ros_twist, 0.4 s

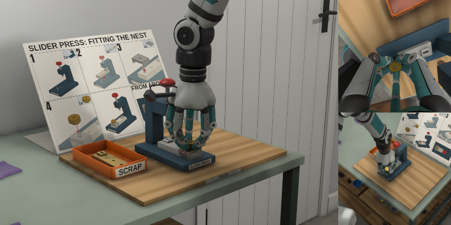R 570 -82 67, 4 -2 -100, -21 -98 1, 25, tips 0 -20 145, 19 -9 146, 16 15 146, -7 18 145, -18 -5 145. Base. Camera 120 996 475, 41 -87 -28, -91 -42 -1

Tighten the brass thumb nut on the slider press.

twist: {linear: {x: 0.000, y: 0.001, z: 0.007}, angular: {x: -0.07, y: -0.12, z: 0.18}}
gripper: {position: 0.029}
thumb: {thumb_x: 0.000, thumb_y: -0.007, thumb_z: -0.001}
index: {index_x: 0.009, index_y: 0.000, index_z: -0.001}
middle: {middle_x: 0.003, middle_y: 0.008, middle_z: -0.001}
ring: {ring_x: -0.009, ring_y: 0.008, ring_z: 0.000}
little: {little_x: -0.010, little_y: -0.005, little_z: -0.001}
cmd_vel: {linear: {x: 0.000, y: 0.000}, angular: {z: 0.000}}
